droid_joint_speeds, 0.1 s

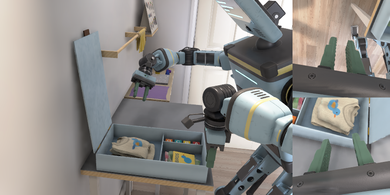R joints 93 63 -69 101 -63 52 -80, 541 -223 192, 25 76 -60, 91 4 42, 39. L joints 120 65 -91 131 -86 91 -129, 375 270 179, 0 0 -100, -27 -96 0, 18. Torso joints 428. Base. Camera 663 890 648, -13 -92 -38, -99 12 4

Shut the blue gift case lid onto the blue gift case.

[-0.14, -0.01, 0.12, -0.17, 0.31, -0.26, 0.12, 0.65, 0.00, 0.01, 0.00, 0.01, 0.00, 0.00, 0.00, 0.84, 0.000, 0.000, 0.000, 0.00]
